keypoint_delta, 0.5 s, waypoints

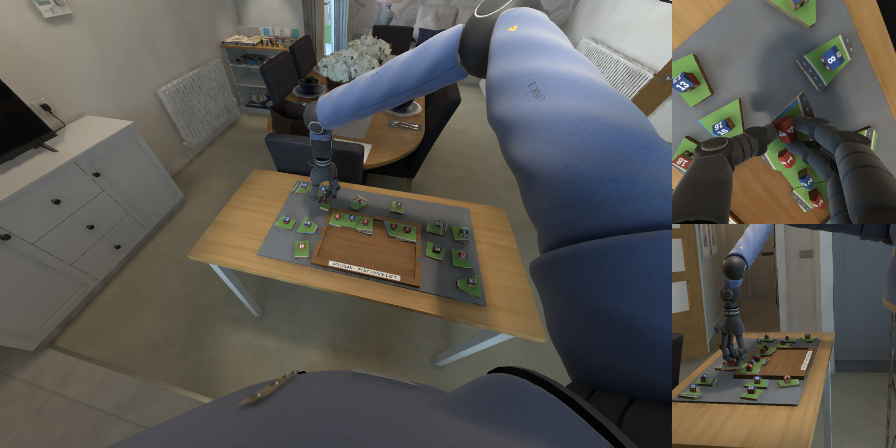R -48 663 684, -1 100 1, 77 0 63, 12, tips 0 -18 175, 15 19 178, -15 13 176. Base. Camera 760, 0 77 63, 100 0 0

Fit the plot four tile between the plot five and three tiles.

R556499478509500517499500475t500507498i500491497m500501500
